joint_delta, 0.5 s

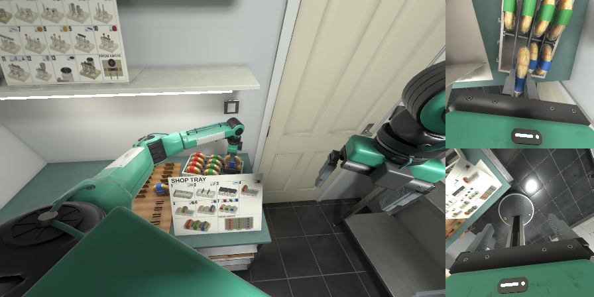R joints 108 41 -81 127 -66 98 -92, 403 -131 524, 0 0 -100, 0 -100 0, 110. L joints 62 34 -69 76 66 -89 -37, 680 245 190, 0 0 -100, 97 25 0, 17. Torso joints 873. Base. Head 26 43. Camera 131 37 809, 65 32 -68, 44 -90 0

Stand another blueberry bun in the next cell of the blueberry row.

L487492502479506512487498 B500500500 E500500
